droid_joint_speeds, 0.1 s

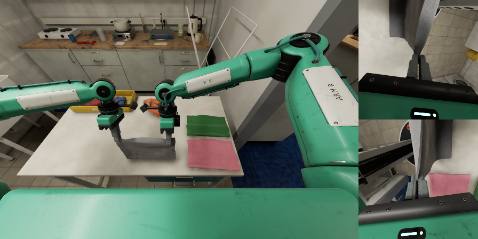R joints 101 12 -106 109 -58 73 -3, 369 43 1069, -42 0 -91, 91 0 -42, 3. L joints 94 59 -102 123 110 -94 -28, 387 267 1062, -43 0 -90, -90 1 43, 4. Torso joints 733. Base. Head 0 52. Camera 131 2 1517, 62 0 -79, 0 -100 0

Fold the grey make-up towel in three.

[-0.06, -0.04, -0.06, 0.09, -0.10, -0.12, 0.11, 1.00, -0.11, 0.07, -0.05, 0.14, -0.13, 0.10, 0.06, 1.00, 0.000, 0.000, 0.000, 0.00, 0.00, 0.00]
